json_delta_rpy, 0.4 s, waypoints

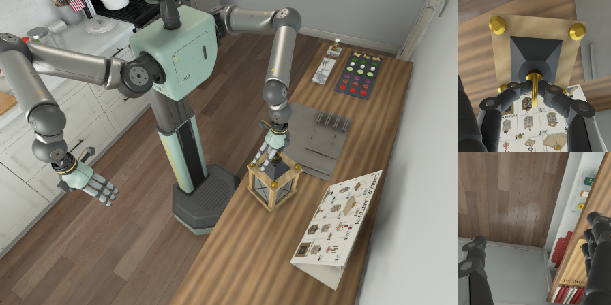R 201 -593 424, 1 0 -100, 91 41 1, 126, tips 0 -75 145, 23 74 147, 0 74 147, -23 74 147. L 552 -27 295, 1 0 -100, 23 97 0, 1, tips 0 11 145, 23 -99 132, 0 -8 145, -23 -100 132. Base. Camera 858 -628 1188, -41 44 -80, 78 62 -6

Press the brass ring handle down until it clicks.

{"right": {"position": {"x": 0.1, "y": -0.3, "z": -0.1}, "index": {"index_x": 0.0, "index_y": -0.1, "index_z": 0.0}, "middle": {"middle_x": 0.0, "middle_y": -0.1, "middle_z": 0.0}, "ring": {"ring_x": 0.0, "ring_y": -0.1, "ring_z": 0.0}}, "left": {"position": {"x": -0.6, "y": 0.3, "z": -9.7}, "rotation": {"roll": 0.1, "pitch": 0.1, "yaw": 0.0}, "grip": 0.03, "thumb": {"thumb_x": 0.0, "thumb_y": 0.1, "thumb_z": 0.8}, "index": {"index_x": 0.0, "index_y": -4.0, "index_z": -4.2}, "middle": {"middle_x": 0.0, "middle_y": -2.9, "middle_z": 2.1}, "ring": {"ring_x": 0.0, "ring_y": -4.1, "ring_z": -4.1}}, "base": {"forward": 0.2, "left": -0.2, "turn_left": 0.0}}
